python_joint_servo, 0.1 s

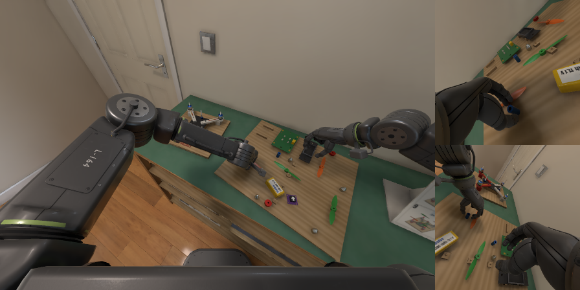R joints 120 92 -121 125 86 -53 5, 431 -324 172, 0 0 -100, 87 50 0, 27, tips 13 19 105, 20 59 105, 5 59 105, -8 34 55, -18 32 50. L joints 91 1 -117 96 46 -52 85, 460 -135 36, 0 0 -100, -83 55 0, 24, tips 13 -21 104, 20 -58 105, 6 -58 105, -8 -34 55, -18 -33 50. Torso joints 755. Base. Head 0 50. Camera 130 -3 561, 64 0 -77, 0 -100 0
right.servo_j([2.096, 1.601, -2.104, 2.182, 1.504, -0.923, 0.082])
right.gripper.move(0.027)
right.move_thumb(0.013, 0.019, 0.105)
right.move_index(0.020, 0.059, 0.105)
right.move_middle(0.005, 0.059, 0.105)
right.move_ring(-0.008, 0.034, 0.055)
right.move_little(-0.018, 0.032, 0.050)
left.servo_j([1.586, 0.024, -2.043, 1.673, 0.798, -0.899, 1.480])
left.gripper.move(0.024)
left.move_thumb(0.013, -0.021, 0.104)
left.move_index(0.020, -0.058, 0.105)
left.move_middle(0.006, -0.058, 0.105)
left.move_ring(-0.008, -0.034, 0.055)
left.move_little(-0.018, -0.033, 0.050)
torso.move(0.755)
base.move(0.000, 0.000, 0.000)
head.move(0.002, 0.871)

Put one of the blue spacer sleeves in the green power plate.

right.servo_j([2.096, 1.600, -2.104, 2.182, 1.503, -0.923, 0.083])
right.move_middle(0.005, 0.059, 0.106)
left.servo_j([1.576, 0.022, -2.046, 1.670, 0.786, -0.898, 1.486])
left.move_thumb(0.012, -0.021, 0.104)
left.move_little(-0.017, -0.033, 0.049)
